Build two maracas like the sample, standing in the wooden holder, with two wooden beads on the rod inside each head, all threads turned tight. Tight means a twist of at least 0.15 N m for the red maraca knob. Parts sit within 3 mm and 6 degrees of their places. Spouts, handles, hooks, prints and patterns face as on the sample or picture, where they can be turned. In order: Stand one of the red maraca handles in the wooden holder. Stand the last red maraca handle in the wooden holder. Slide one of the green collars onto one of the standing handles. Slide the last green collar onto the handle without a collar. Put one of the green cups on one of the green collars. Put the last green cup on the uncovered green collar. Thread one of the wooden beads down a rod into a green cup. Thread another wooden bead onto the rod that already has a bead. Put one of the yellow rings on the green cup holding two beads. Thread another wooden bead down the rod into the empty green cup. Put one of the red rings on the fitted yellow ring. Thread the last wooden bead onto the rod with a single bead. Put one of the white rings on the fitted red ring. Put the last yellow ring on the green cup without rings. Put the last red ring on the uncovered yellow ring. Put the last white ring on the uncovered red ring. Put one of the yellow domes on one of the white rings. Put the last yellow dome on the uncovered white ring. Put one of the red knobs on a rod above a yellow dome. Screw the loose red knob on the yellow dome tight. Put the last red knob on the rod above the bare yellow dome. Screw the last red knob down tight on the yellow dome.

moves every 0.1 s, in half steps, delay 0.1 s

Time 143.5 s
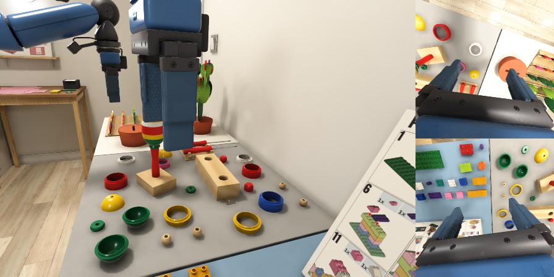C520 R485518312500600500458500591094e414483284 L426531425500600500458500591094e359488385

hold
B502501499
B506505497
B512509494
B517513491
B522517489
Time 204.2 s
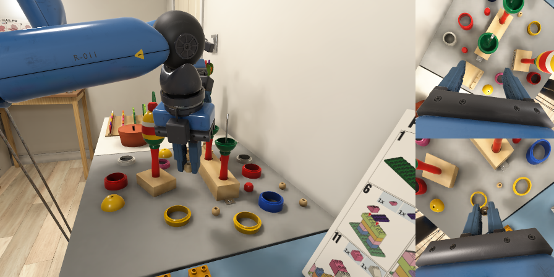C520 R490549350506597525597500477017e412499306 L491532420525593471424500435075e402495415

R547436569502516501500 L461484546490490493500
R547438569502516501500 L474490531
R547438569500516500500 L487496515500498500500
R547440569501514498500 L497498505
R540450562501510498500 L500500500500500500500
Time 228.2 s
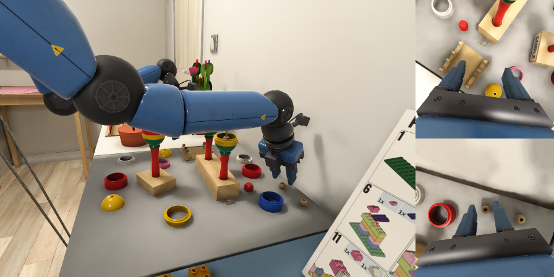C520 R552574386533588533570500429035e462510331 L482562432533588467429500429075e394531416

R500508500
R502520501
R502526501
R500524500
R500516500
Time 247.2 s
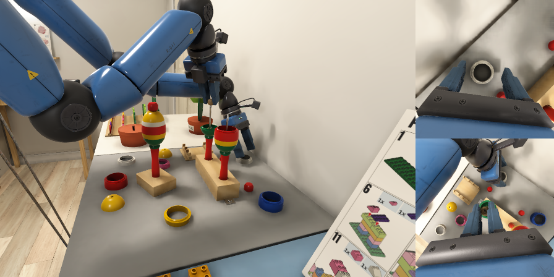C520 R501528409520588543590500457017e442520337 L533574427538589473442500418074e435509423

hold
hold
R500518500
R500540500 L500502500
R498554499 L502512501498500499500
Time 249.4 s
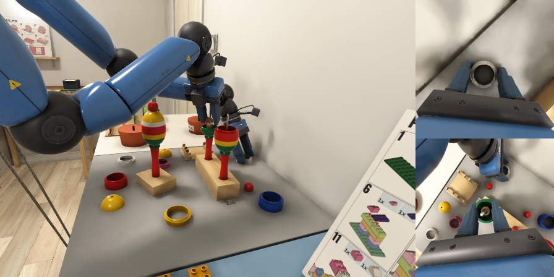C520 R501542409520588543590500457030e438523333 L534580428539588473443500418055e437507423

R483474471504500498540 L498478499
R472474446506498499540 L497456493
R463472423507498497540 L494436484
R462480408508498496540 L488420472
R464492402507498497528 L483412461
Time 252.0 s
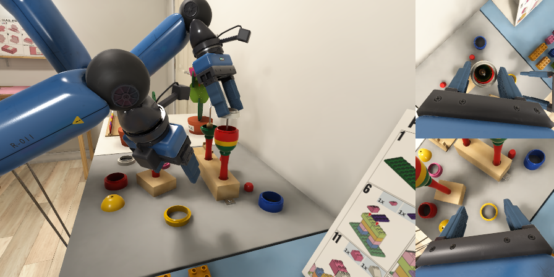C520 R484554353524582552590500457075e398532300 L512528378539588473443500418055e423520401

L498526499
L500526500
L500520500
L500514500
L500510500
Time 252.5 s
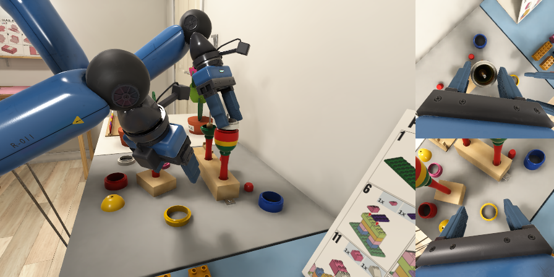C520 R484554353524582552590500457075e398532300 L512534378539588473443500418055e420521402

L498506499
L498506499
L500506500
hold
L500504500
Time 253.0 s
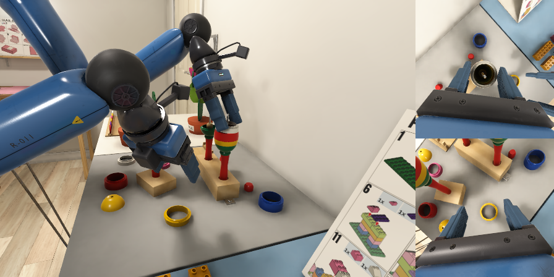C520 R484553353524582552590500457075e398532300 L512536378539588473443500418055e419522402

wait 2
L499500502499500497500
L499496502499504494500
L500494500497516493500
L498496499497528493500
L498500499498526496500
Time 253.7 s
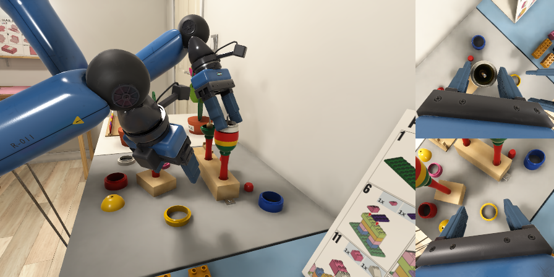C520 R484554353524582552590500457075e398532300 L512535378540586468436501423055e418522402

L498502499498518499500
L500508500500510500500
L500512500
L500508500
L500508500
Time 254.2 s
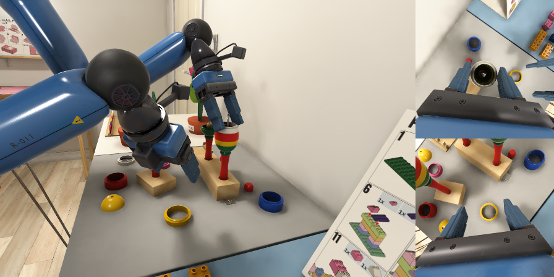C520 R484553353524582552590500457075e398532300 L512536378537585463427501432055e419522404

hold
hold
L500504500502500501510
L500500500502500501509
hold
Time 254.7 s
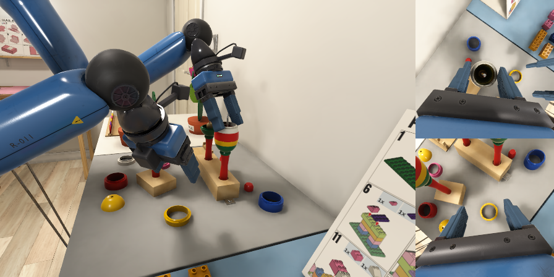C520 R484554353524582552590500457075e398532300 L512536378536585463427501432055e419522404

L500498500
hold
hold
hold
L500500500
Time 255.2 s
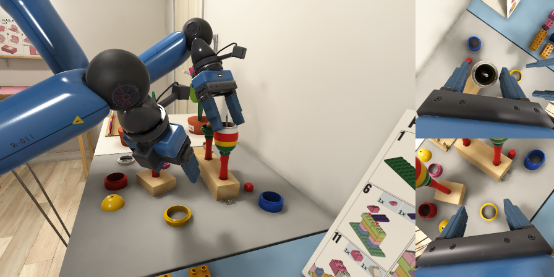C520 R484553353524582552590500457075e398532300 L512536378536586463427502432064e419522404

hold
hold
hold
hold
hold
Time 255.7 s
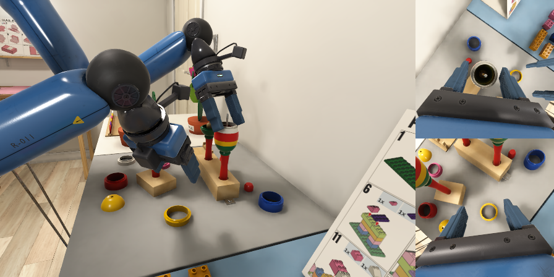C520 R484554353524582552590500457075e398532300 L512536378536586463427502432064e419522404

hold
hold
L500500500500500500460
L500500500500500500460
L500500500500500500460
hold
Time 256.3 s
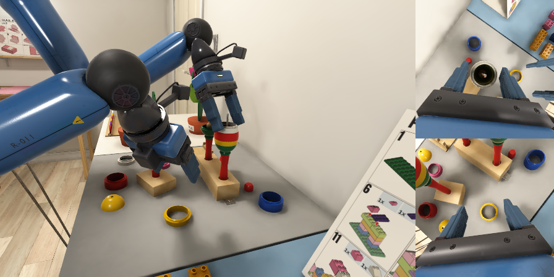C520 R484554353524582552590500457075e398532300 L512536378536586463427502432064e419522404

hold
L500498500500500500490
L500498500500500500490
L500500500500500500490
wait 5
L498496499
L498484499499506497500
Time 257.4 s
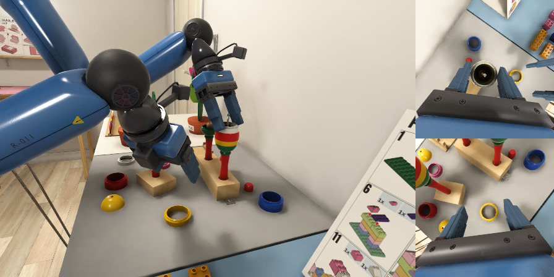C520 R484554353524582552590500457075e398532300 L512536378536586463427501432055e419522404

L500472500498510496500
L500466500498512496500
L498468499498512496500
L500480500498508499500
hold
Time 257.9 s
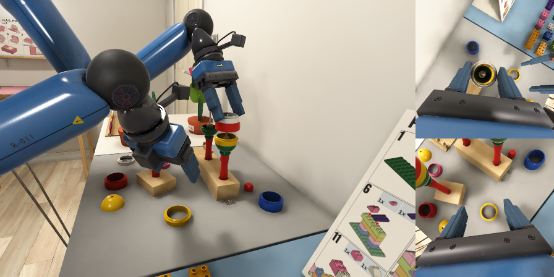C520 R484554353524582552590500457075e398532300 L512530377536584459422503438055e422520404

hold
hold
L501510503497500505500
L501520506493500510500
L501522506494500508500
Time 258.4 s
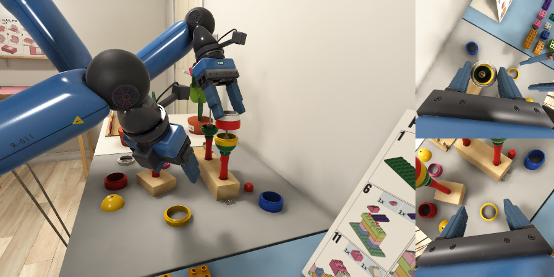C520 R484554353524582552590500457075e398532300 L512530378533584457421501439055e423520405

L501520503
L498516499
L498512499
L498510499
L500508500
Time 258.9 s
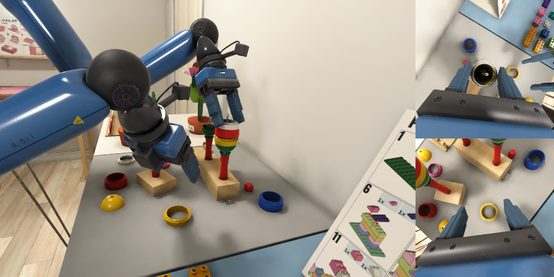C520 R484554353524582552590500457075e398532300 L512535378530584455421496439055e422520406

L500506500
L500508500
hold
hold
L500502500507500497500
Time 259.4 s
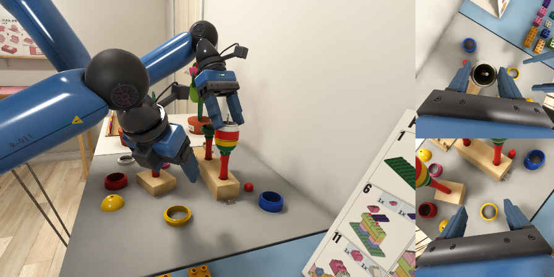C520 R483553353524582552590500457075e398532300 L512536378530584455421496439055e422520406

L500496500510502492500
L500494500510516490500
L498496499510528490500
L498500499506526495500
L498502499501518498500
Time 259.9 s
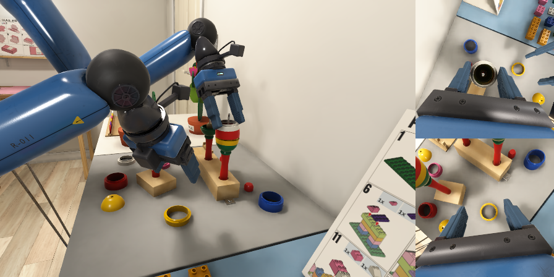C520 R484554353524582552590500457075e398532300 L511535378531585458413507451055e421520405

L500508500500510500500
L500514500
L500510500
hold
hold
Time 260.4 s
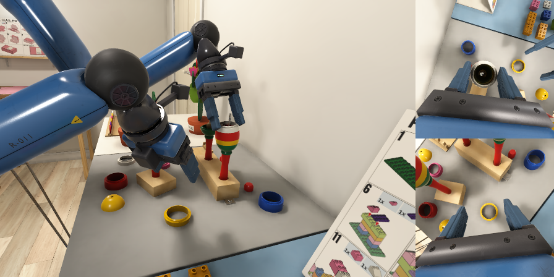C520 R483553353524582552590500457075e398532300 L511536378528585455410507457055e422520406

hold
L502504501500498500510
L500498500500498500509
L500498500503500499500
L500498500
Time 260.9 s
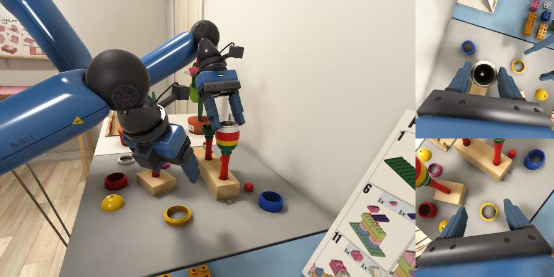C520 R484554353524582552590500457075e398533300 L511536378528585456410507456055e422520406

hold
hold
hold
hold
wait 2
L500498500500500500460
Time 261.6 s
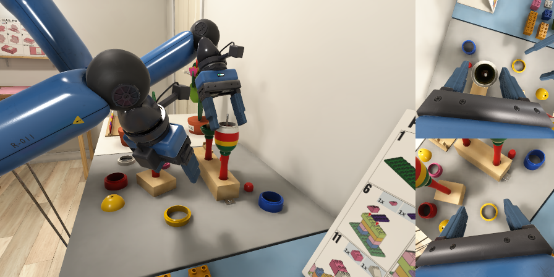C520 R484554353524582552590500457075e398532300 L511536378528585456410507456064e422520405

L500498500500500500460
L500500500500500500460
hold
L500500500500500500490
L500500500500500500490
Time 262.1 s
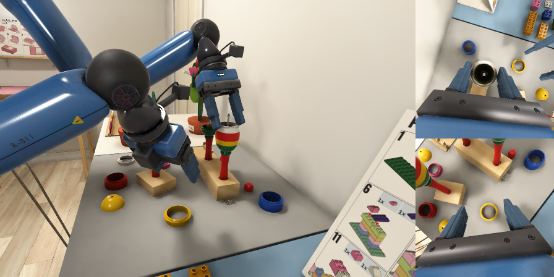C520 R484554353524582552590500457075e398532300 L511536378528585456410507456054e423520405

L500500500500500500490
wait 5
L497498501
L497492501
L498482499500506500500
L498472499500512500500
L500466500500512500500
L500468500500512500500
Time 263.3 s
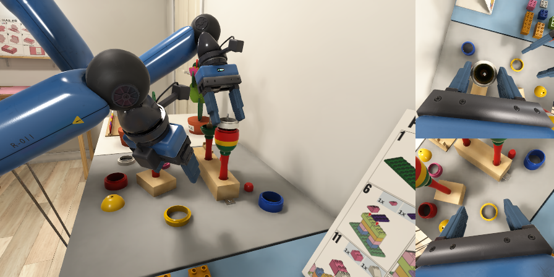C520 R484554353524582552590500457075e398532300 L511532378526585455408507460054e424519406

L500482500
L500494500
hold
hold
L498510499
L498522499
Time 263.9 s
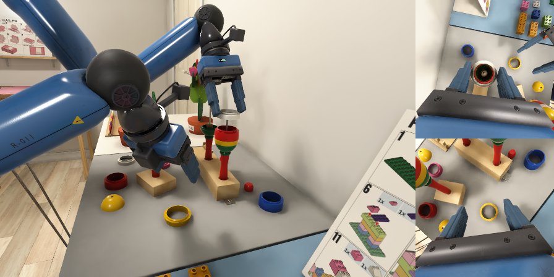C520 R484554353524582552590500457075e398532300 L511528378524585454406507465054e427517406

L498524499
L500520500
L500518500
L499514502
L499510502
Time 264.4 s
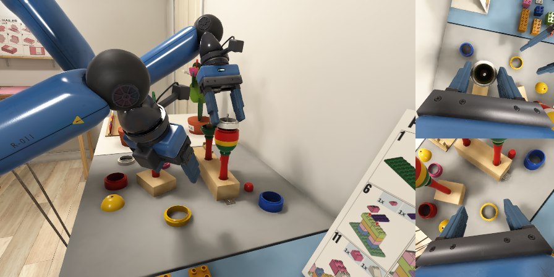C520 R484554353524582552590500457075e398532300 L511534378524585454406507465054e425518406

L500508500
L500506500
L500506500
hold
hold
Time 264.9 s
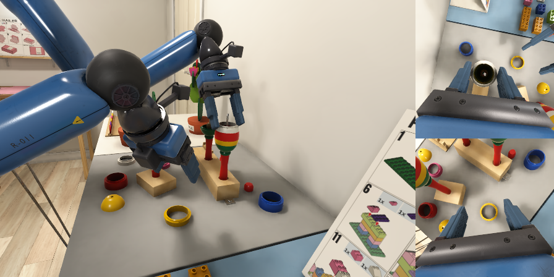C520 R484554353524582552590500457075e398532300 L511536378524585454407508465054e424519406

L498498499
L498496499499504502500
L498494499500516500500
L498496499500528500500
L498500499500526500500
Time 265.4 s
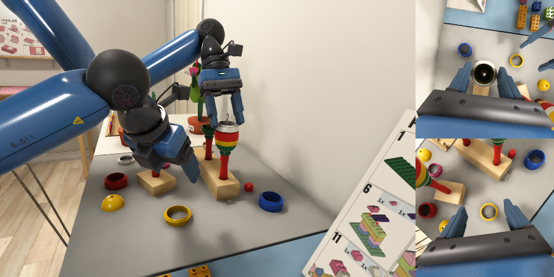C520 R484554353524582552590500457075e398532300 L511535377520585452404508473054e425518406

L500502500500518500500
L498508499500510500500
L498514499
hold
hold
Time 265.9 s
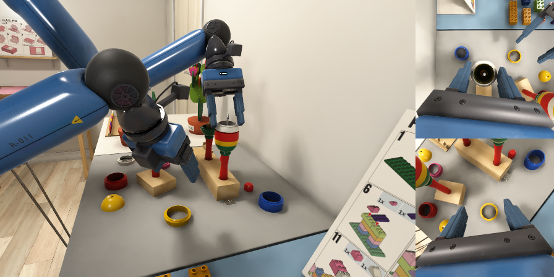C520 R483553353524582552590500457075e398532300 L510535377515585450401508485054e428516407

hold
L500508500501500503515
L500504500
hold
hold
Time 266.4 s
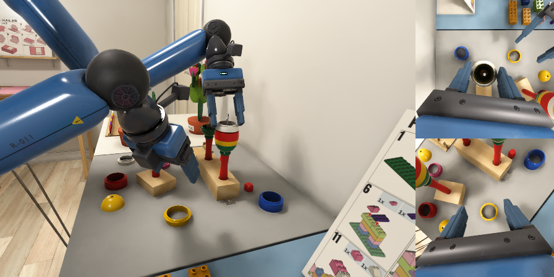C520 R484554353524582552590500457075e397532300 L510535377514585449401507485054e428516407

L498502499
hold
L500498500
hold
hold
R500516500493500503500 L500484500499500502500
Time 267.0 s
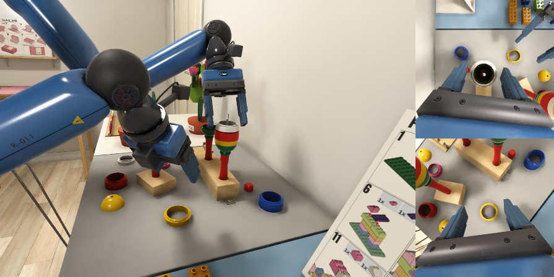C520 R484553353524582552590500457075e398532300 L510536377514585450401507485069e428516407

R500534500485500507500 L499468502498498503500
R501546498476500510500 L496476517499492504500
R501552498468500514500 L489496536499486504507
R500552500467500516500 L481510562498476503500
R500548500472500512500 L470518582497468505500
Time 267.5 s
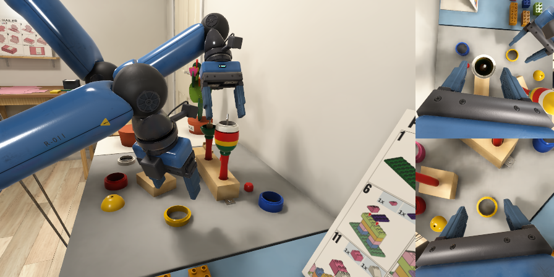C520 R484565353516593534590500457075e403533302 L509532383515585450403504477069e429516408

R500544500483500507500 L462522590498464506500
R498538499492500504500 L453524589501464506500
R498522499 L439526577502464504500
L428528562503466502500
L417534540502470501500
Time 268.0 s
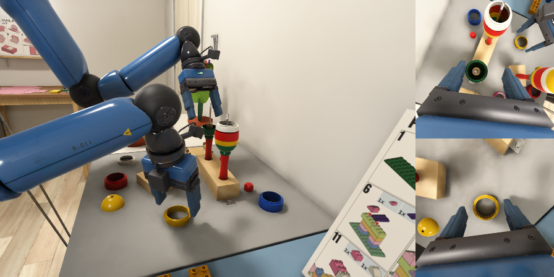C520 R484574353511597523590500457075e408533304 L496538406528586457416500445076e413524415

L410540518502474501500
R500500500 L408546499503478502500
L410548486502482501500
L412550483502482501500
L413552486501482503500
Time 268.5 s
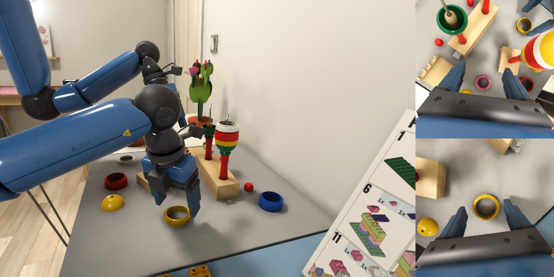C520 R484574353511597523590500457075e408533304 L471550408536587466431500428076e384533409

L416552488502484504500
L422550490502486504500
L438540491502488501500
L457528492502492501500
L479514495
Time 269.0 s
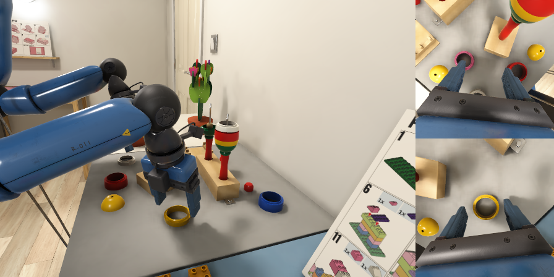C520 R484574353511597523590500457075e408533304 L451563406539588472441500419076e355531400

hold
L500500500
hold
R500500500
R500512500
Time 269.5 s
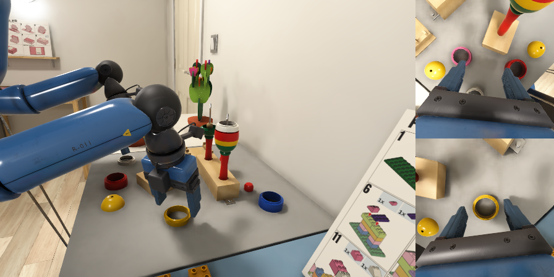C520 R484574353511597523590500457075e408533304 L449564405539588473442500419076e352530399

R502522501
R503526502
R502524501
R500514500
hold
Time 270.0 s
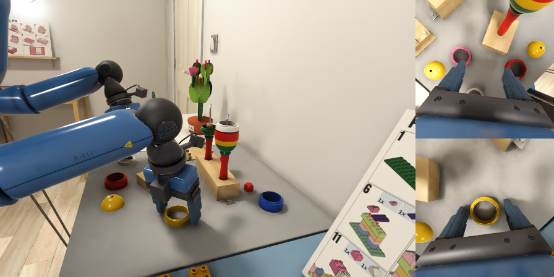C520 R484580353510597523591500458075e408533303 L449564405538588473442500419076e352530400

hold
R500500500500500500475
hold
hold
hold
R500498500
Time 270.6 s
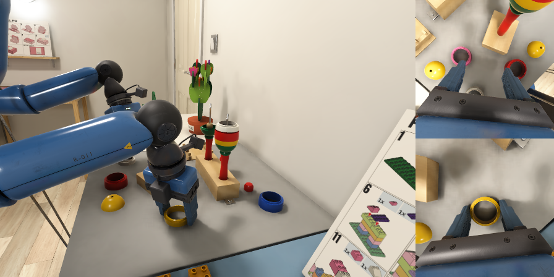C520 R484580353511597523591500458057e407533303 L449564405538588473442500419076e352530400

hold
hold
R500500500500500500490
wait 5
R500496500 L500496500
R500486500e498486499 L500488500e498486499
R500472500e498470499 L500474500e498470499
R500462500e498460499 L498462499e498460499
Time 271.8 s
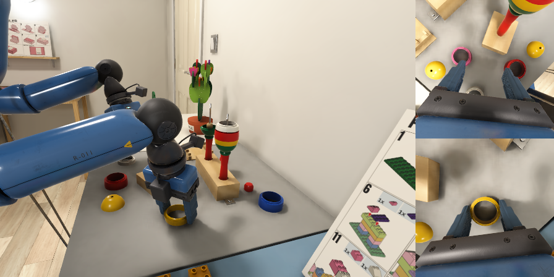C520 R484579353511597523591500457057e407532303 L449563405538588473442500419076e352529400

R500452500e500460500 L498452499e500460500
R500448500e500460500 L500448500e502460501
R500454500e498460499 L502454501e502460501
R500460500e498460499 L500460500e500460500
R500462500e498460499 L500462500e500460500
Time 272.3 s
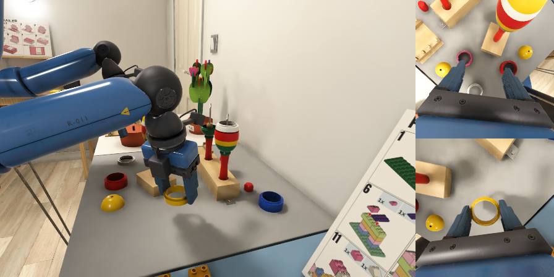C520 R484566353511597524591500457057e408521303 L449550405538588473442500419076e352518400

R500462500e498460499 L500460500e500460500
R500458500e498460499 L500458500e500460500
R500460500e498460499 L500460500e500460500
R500460500e498460499 L500460500e500460500
R500460500e498460499 L500460500e500460500
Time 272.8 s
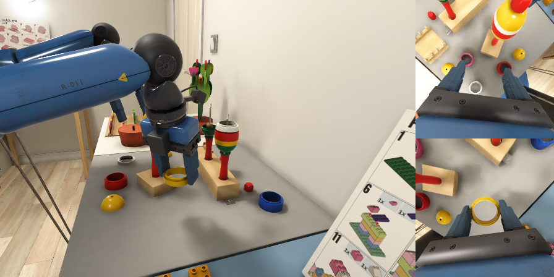C520 R484555353511597523591500457057e408510304 L449539405538588473442500419076e352507400

R500462500e498460499 L500460500e500460500
R500470500e497460498 L500468500e497460501
R498480499e497468498 L500482500e496468499
hold
hold
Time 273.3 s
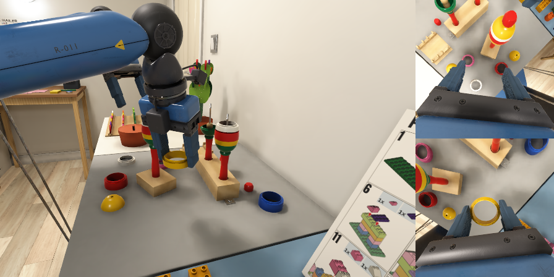C520 R484546353510597523591500458057e407499303 L449530405539588473442500419076e352496400

hold
R502498501
hold
R501492503 L498504496
R502476508 L494518488
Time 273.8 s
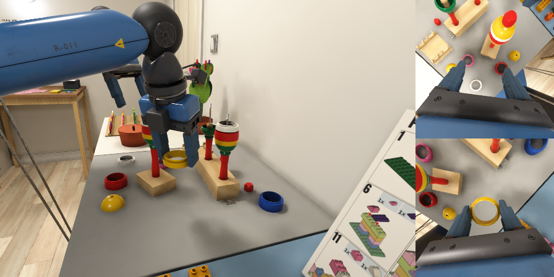C520 R484546353510597523591500458057e408499303 L449530405538588473442500419076e352496399

R506458523 L490534479
R513450548 L487552466
R520450570 L482568459
R525456583500500500500 L481576457
R527462591 L480578455
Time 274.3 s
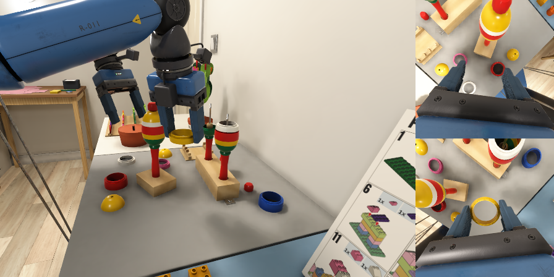C520 R487536363511597523591500457057e415499308 L446542398538588473442500419076e345494401

R526468596 L480576455
R528470597 L479576456
R529472595 L481574460
R527476594 L486568468
R527478591 L493552483
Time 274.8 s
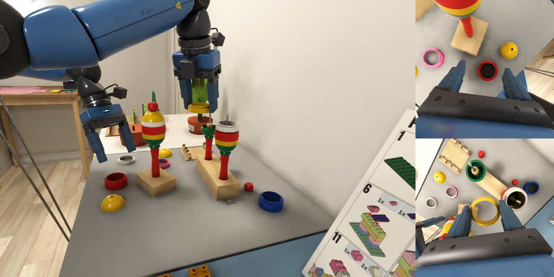C520 R495527390511597523590500457057e432493325 L441564386538588473442500419076e341492410

R523486582 L499534494
R517500560 L500516500
R509520536
R505540513
R500550500
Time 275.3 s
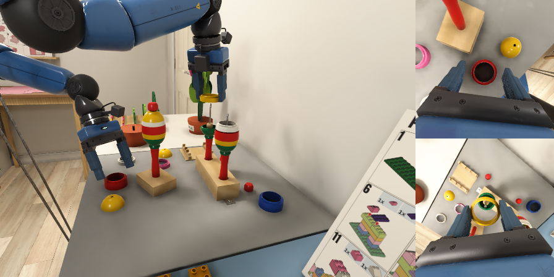C520 R501526409511597523590500457057e441486338 L440572384538588473442500419076e343493411

R499542497
R498528499
R500514500
hold
hold
